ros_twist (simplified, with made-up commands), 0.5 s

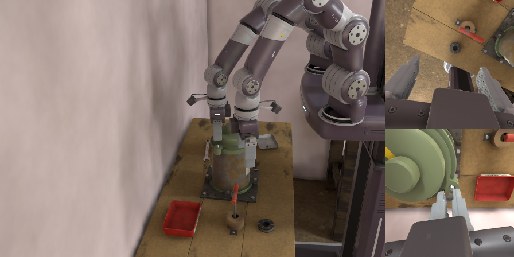R 446 89 996, 0 0 -100, -11 99 0, 12. L 346 321 1073, -1 0 -100, 21 -98 0, 94. Base. Camera 355 1351 1728, 12 -87 -48, -99 -11 -5

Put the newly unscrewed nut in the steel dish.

right_twist: {linear: {x: 0.000, y: -0.171, z: 0.104}, angular: {x: 0.00, y: 0.00, z: -0.65}}
right_gripper: {position: 0.000}
left_twist: {linear: {x: 0.000, y: -0.001, z: 0.000}, angular: {x: 0.00, y: 0.00, z: 0.00}}
left_gripper: {position: 0.094}
cmd_vel: {linear: {x: 0.000, y: 0.000}, angular: {z: 0.000}}
